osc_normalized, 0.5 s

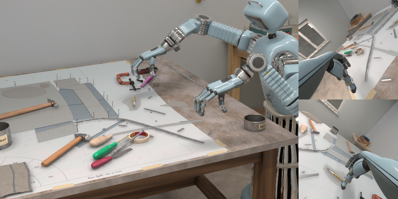R 711 -90 145, 0 0 -100, 100 0 0, 60, tips 16 50 128, 25 127 127, 6 127 127, -11 128 123, -28 131 106. L 500 425 142, 0 -1 -100, -100 0 0, 75, tips 16 -43 128, 24 -135 127, 7 -135 128, -11 -136 122, -28 -138 106. Camera 865 1934 762, -8 -94 -34, -99 10 -5

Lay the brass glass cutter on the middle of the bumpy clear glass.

done
